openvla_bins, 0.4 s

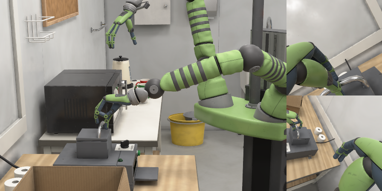R -90 -237 2199, 2 97 24, -75 17 -64, 118, tips 15 -28 141, 23 110 144, 6 110 144. L -159 108 1865, -49 84 24, 87 48 7, 13, tips 16 -19 147, 15 -60 144, 6 -34 80. Camera 780, -2 -97 -24

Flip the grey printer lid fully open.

128 128 128 128 128 128 255 128 128 128 128 128 128 128 128 128 128 129 128 128 128 128 6 128 127 128 128 135 128 128 128 128
